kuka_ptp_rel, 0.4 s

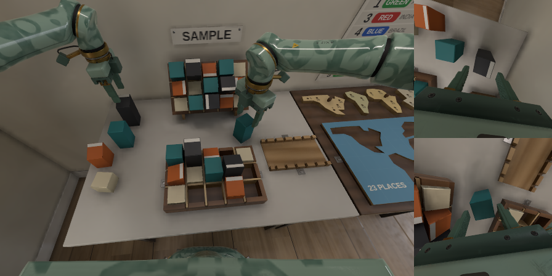R joints 104 28 -106 88 -113 91 -92, 543 -139 115, 0 0 -100, -83 -56 0, 62. L joints 102 37 -97 65 -119 103 -88, 621 299 156, 0 0 -100, 99 12 0, 61. Torso joints 264. Base. Camera 169 0 528, 57 0 -82, -1 -100 0

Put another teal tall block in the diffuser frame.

R: PTP_REL {A1 -1.80, A2 -0.32, A3 -0.42, A4 -0.61, A5 -0.75, A6 -1.70, A7 0.76}
L: PTP_REL {A1 0.01, A2 0.04, A3 0.00, A4 0.08, A5 0.00, A6 -0.01, A7 0.04}
